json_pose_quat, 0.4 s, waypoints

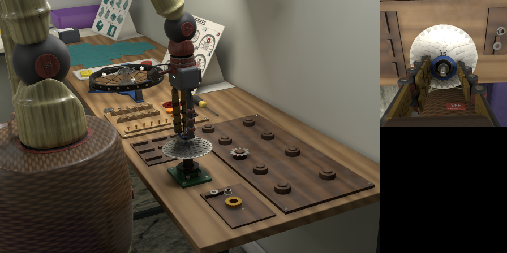R 381 50 949, -1 0 -100, 9 -100 0, 44. Camera -1 -1190 1487, 28 88 -38, 94 -32 -6
{"arm": {"position": [0.381, 0.050, 0.949], "rotation": [0.000, 0.999, 0.047, -0.004], "gripper": 0.044}}

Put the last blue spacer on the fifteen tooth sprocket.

{"arm": {"position": [0.382, 0.050, 0.944], "gripper": 0.038}}
